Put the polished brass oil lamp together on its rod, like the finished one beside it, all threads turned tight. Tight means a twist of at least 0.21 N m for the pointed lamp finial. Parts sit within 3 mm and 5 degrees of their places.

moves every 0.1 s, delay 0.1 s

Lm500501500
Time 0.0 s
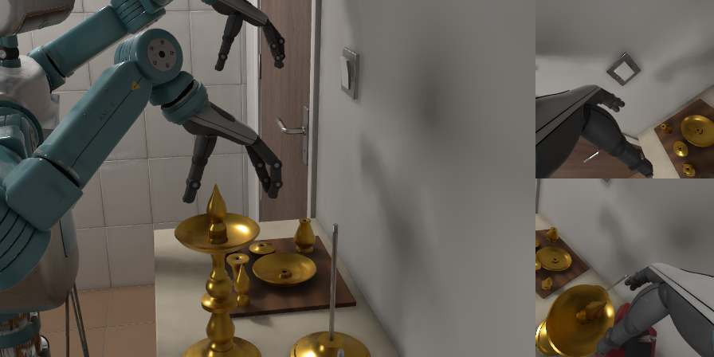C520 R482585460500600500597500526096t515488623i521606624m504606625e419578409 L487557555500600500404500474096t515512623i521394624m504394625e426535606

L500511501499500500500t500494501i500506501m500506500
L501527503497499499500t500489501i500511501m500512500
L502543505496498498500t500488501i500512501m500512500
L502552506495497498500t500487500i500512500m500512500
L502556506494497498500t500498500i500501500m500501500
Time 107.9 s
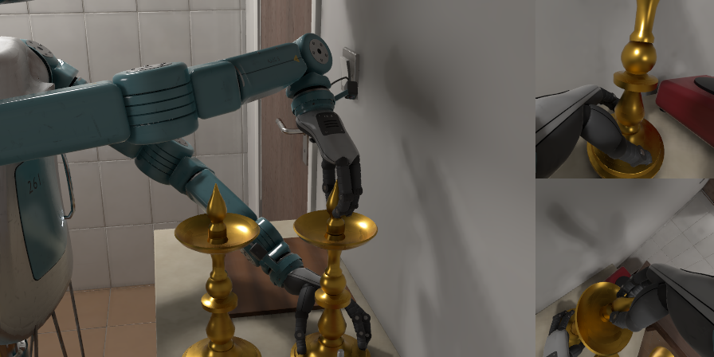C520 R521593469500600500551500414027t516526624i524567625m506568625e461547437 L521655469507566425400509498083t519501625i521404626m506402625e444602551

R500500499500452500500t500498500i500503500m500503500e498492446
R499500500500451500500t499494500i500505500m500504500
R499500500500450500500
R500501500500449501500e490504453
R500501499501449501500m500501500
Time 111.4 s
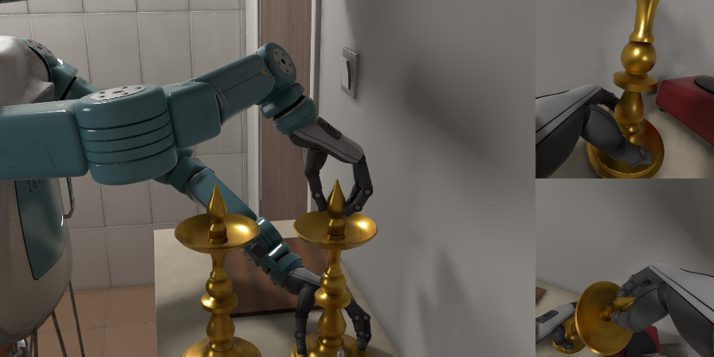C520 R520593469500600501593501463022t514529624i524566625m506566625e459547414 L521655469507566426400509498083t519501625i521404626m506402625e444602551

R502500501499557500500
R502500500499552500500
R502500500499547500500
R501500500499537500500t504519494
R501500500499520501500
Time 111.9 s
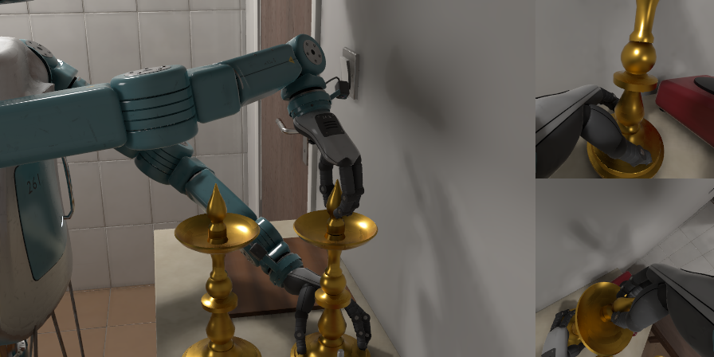C520 R521593469501600500528500404022t514528624i524565625m506566625e461549442 L521655469507566425400509498083t519501625i521404626m506401625e444602551

R501500500500507501500
hold
R501500500500500500500
hold
hold
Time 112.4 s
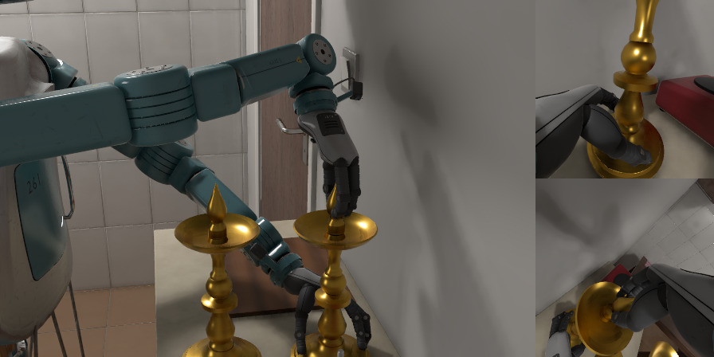C520 R521593469501600500526500403022t514528624i524565625m506566625e460549444 L521655469507566426400509498083t519501625i521404626m506401625e444602551

R500500500500498500500t504516496i499493498m500493498e500494497
R500500500500493501500t501506499i500497499m500497499e500494490
R501499500500478501500t500499500i500501500m500501500
R501500500500462501500t499499500
R500500500500453500500t499498500i500502500m500502500
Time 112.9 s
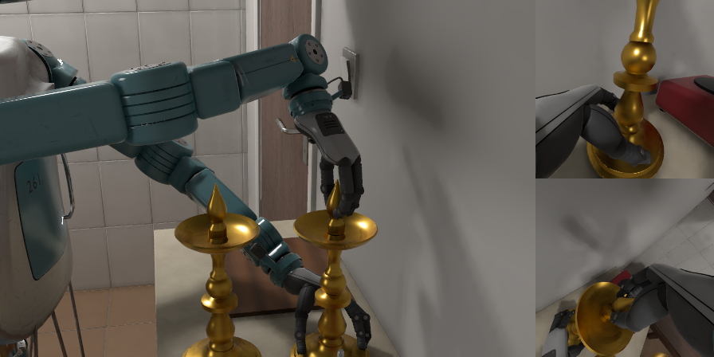C520 R521593469500600500561500420026t515526624i524566625m506567625e461547433 L521655469507566425400509498083t519502625i521404626m506402625e444602551

R499500500500450500500t499498500i500503500m500502500e496494447
R499499500500449500500t499495500i500505500m500505500
R499500500500449501500t500494500i500505500m500505500
R499500499500449501500t501496500i500504500
R500500499500450500500e488508461
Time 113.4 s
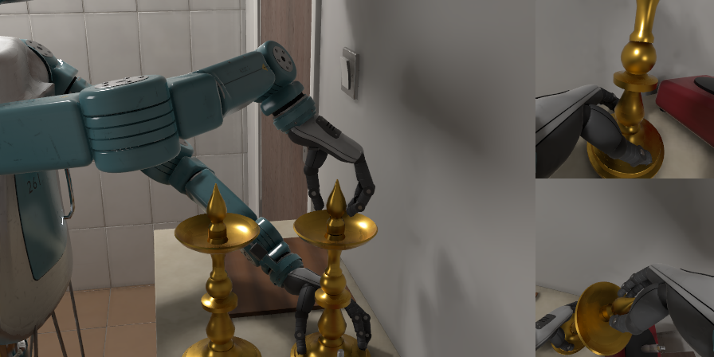C520 R520593469500600500600500490037t514521624i524572625m506573625e458547408 L521655469507566426400509498083t519501625i521404626m506402625e444602551

R500500499500450500500
R500500500500449500500
R501501499500450500500
R502501499501452500500
R502501499500452500500
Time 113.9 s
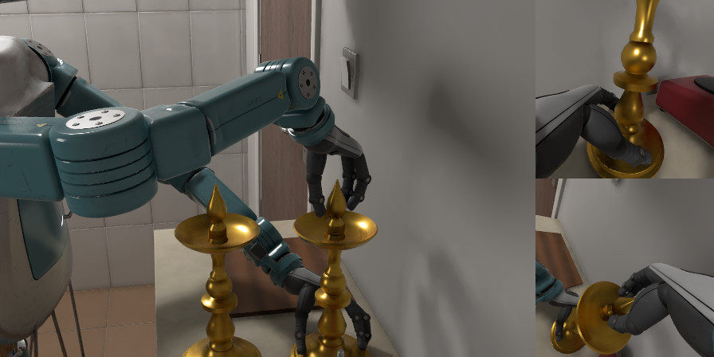C520 R520593469500600500563500577038t515521624i524573625m506573625e455554399 L521655469507566426400509498083t519501625i521404626m506402625e444602551

R501500499500451500500
R501500500500453500500
R501501500500456500500
R500501501499463500500
R500500500500479499500
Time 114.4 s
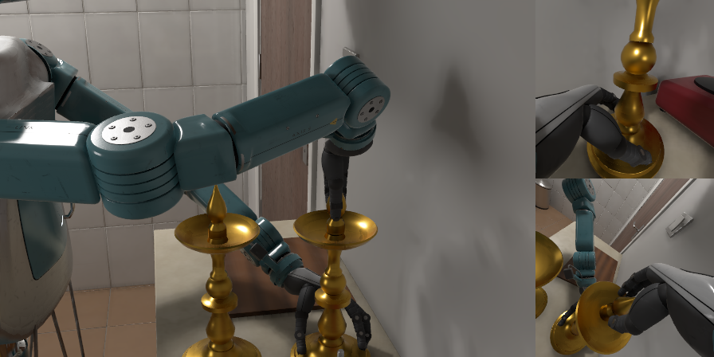C520 R520593469500600500498500600038t515521624i524573625m506573625e461557417 L521655469507566426400509498083t519502625i521404626m506402625e444602551

R501500500500493499500
R501501498
hold
Rt500502500i500499500m500499500
R501500500499502501500t500508500i500494500m500493500
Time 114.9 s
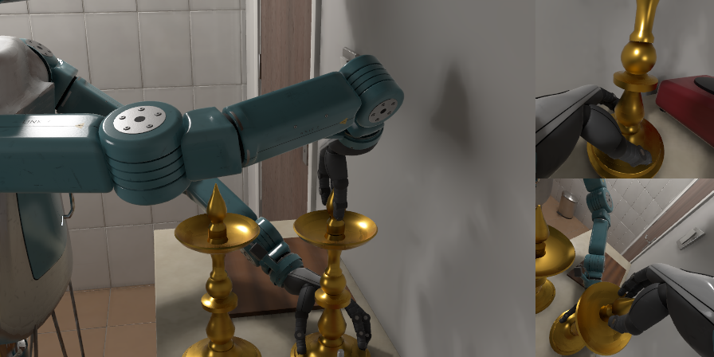C520 R520593469501600500491500600037t515521624i524573625m506573625e461557419 L521655469507566425400509498083t519502625i521404626m506402625e444602551

R501500500499503501500t500512500i500488500m500488500
R501500500499506500500t500506500i500494500m500494500
R500501500500509500500t500506498i500499499m500499498
R500501499500521500500t501514496i499498499m500496497e495500471
R501501500500536500500t503521493i499493498m500492496
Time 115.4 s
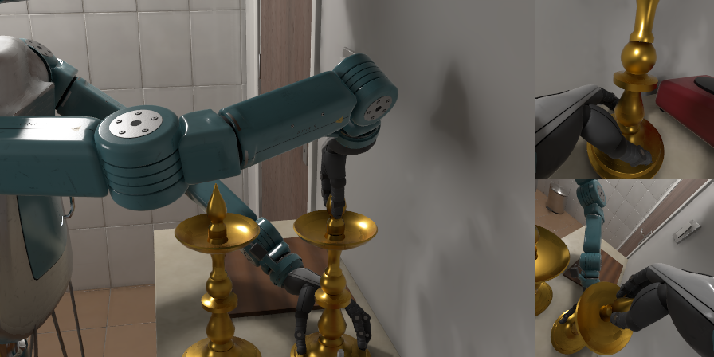C520 R520593468500600499509501600024t514528624i524566625m506567625e460557413 L521655469507566425400509498083t519502625i521404626m506402625e444602551

R500500500500546500500t503518494
R500500501500549500500t503519494i499491497m500489497
R500500502501549500500i498490497e490483480
R500500502501549500500
R500500501501549500500e500490503
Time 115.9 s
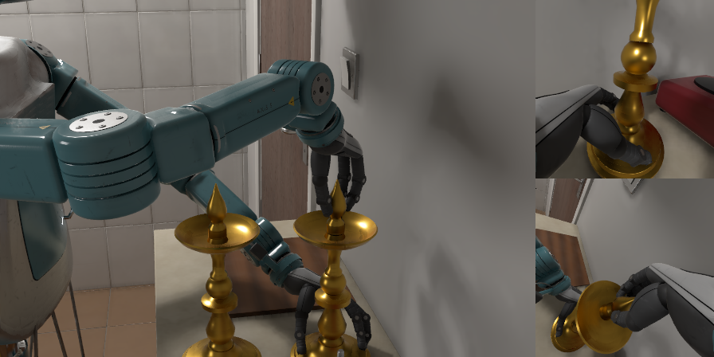C520 R520593469499600499586501552022t515529624i524566625m507567625e455551399 L521655469507566426400509498083t519502625i521404626m506402625e444602551

R500500501500552500500
R501501501500555500500
R501501501500557500500
R501501501500558500500e512491547
R502501500499558500500e510490555
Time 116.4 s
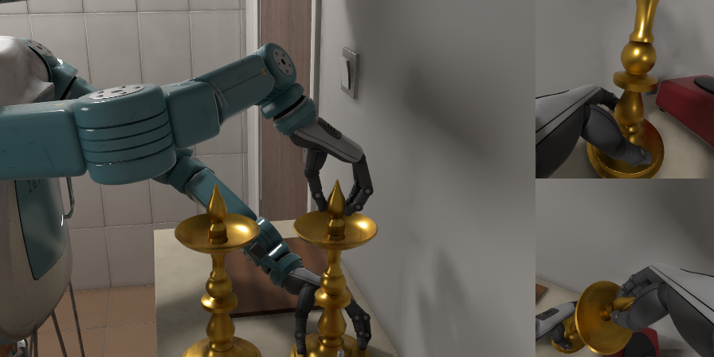C520 R520593469500600500594500466022t515529624i524565625m507566625e459547414 L521655469507566426400509498083t519501625i521404626m506402625e444602551

R502500500499557500500
R501500500499553500500
R501501500499548501500
R501500499500540501500
R500500499500524500500i499492498m499491496
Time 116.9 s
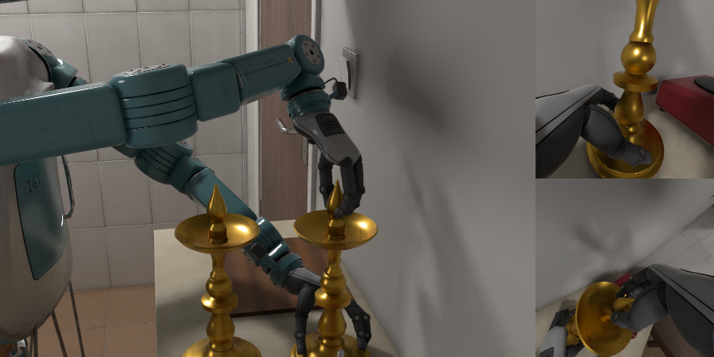C520 R521593469500600500529500404022t514529624i524565625m506566625e461548442 L521655469507566425400509498083t519501625i521404626m506402625e444602551

hold
hold
R500500500500499501500t503518495i499493498m500492497
R500500500500494501500t501508498i499497499m500496499
R500500500500479501500t500499500i500501500m501500500e502493472
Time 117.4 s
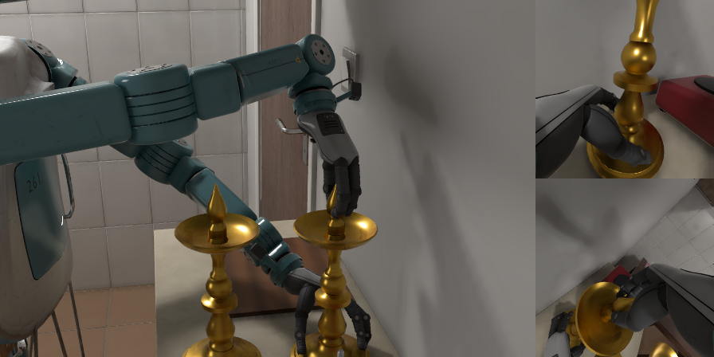C520 R521593469501600499533499406023t515528624i524565625m506566625e460549443 L521655469507566425400509498083t519501625i521404626m506402625e444602551

R500500500500463502500m500501500
R499500500500454502500t500499500i500502500m500502500
R499500500501451502500t500499500i500502500m500502500e496493446
R498500499501449502500t499497500i500504500m500504500
R498501499500449502500t499494500i500505500m500505500
